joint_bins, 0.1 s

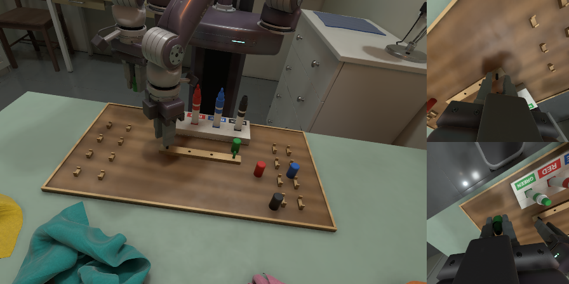R joints -1 17 30 112 -1 21 -163, 375 -187 131, 0 0 -100, 28 96 0, 21. L joints -32 54 21 60 1 44 -12, 492 -78 64, 0 -1 -100, -68 -73 1, 27. Torso joints 717. Base. Camera 941 51 465, -75 -1 -66, -12 99 12

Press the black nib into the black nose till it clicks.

128 128 128 128 128 128 128 1 128 130 129 127 128 125 128 73 128 128 128 128
